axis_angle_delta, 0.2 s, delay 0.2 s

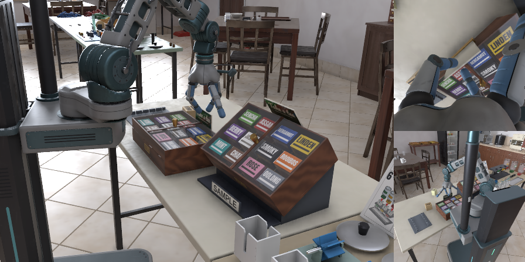R 446 115 143, 0 1 -100, -96 -27 0, 15, tips 0 -17 157, 127 0 135, 0 17 157, -127 0 135. Base. Camera 173 -1215 594, 17 91 -37, 98 -18 1

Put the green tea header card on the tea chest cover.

position: -4.6 -1.1 6.4; gripper: 4.9; thumb: 0.0 -1.7 0.0; index: -0.3 0.0 0.3; middle: 0.0 1.7 0.0; ring: 0.3 0.0 0.3
base: 0.0 0.0 0.0
